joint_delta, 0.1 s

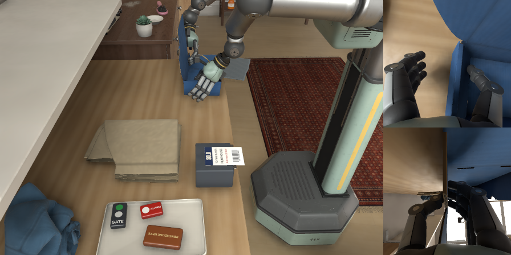R joints 81 50 -112 69 -26 51 -49, 621 -221 54, 5 82 -58, -100 5 -2, 0, tips 0 -8 142, 23 8 145, 0 7 145, -23 6 145. L joints 99 4 -127 103 -54 -39 -83, 590 9 44, 63 -6 -78, -1 -100 6, 85, tips 0 51 145, 23 -51 147, 0 -52 147, -23 -52 147. Torso joints 726. Base. Camera 601 1086 721, 0 -77 -64, -100 1 -1

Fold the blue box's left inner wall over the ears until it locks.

R497496497497499499499500t500519489i500485493m500492496r500493497 L497490494500494477505495t500496500i500502500m500501500r500501500 B500500500
